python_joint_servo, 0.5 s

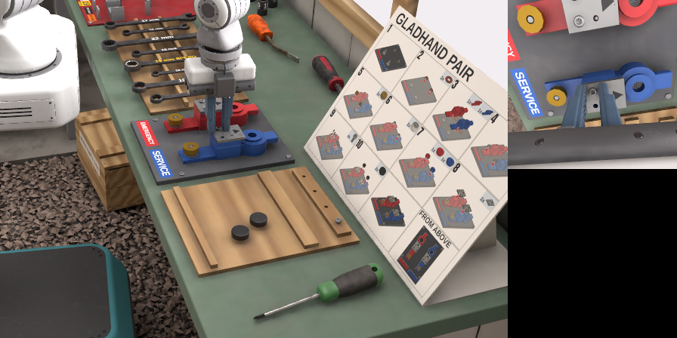R joints 42 25 116 1 38 44, 406 -312 66, 1 0 -100, 100 6 1, 14. Torso joints 500. Base. Camera 193 -1447 775, 20 80 -57, 98 -20 5
arm.servo_j([0.738, 0.442, 2.029, 0.010, 0.668, 0.765])
arm.gripper.move(0.014)
torso.move(0.500)
base.move(0.000, 0.000, 0.000)

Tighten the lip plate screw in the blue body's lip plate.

arm.servo_j([0.737, 0.444, 2.027, 0.006, 0.669, -0.421])
